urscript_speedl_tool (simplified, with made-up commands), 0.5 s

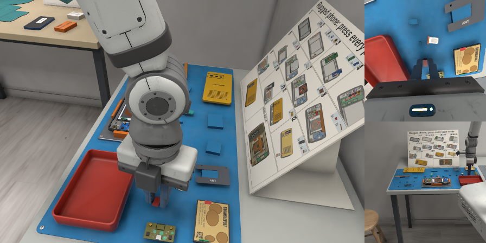R -23 384 256, -1 100 0, 95 1 -31, 15. Camera 407, 3 64 77, 100 -5 0

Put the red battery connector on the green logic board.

speedl(in_tool([0.000, 0.000, 0.001, 0.00, 0.00, 0.00]), a=5)
rq_move(237)
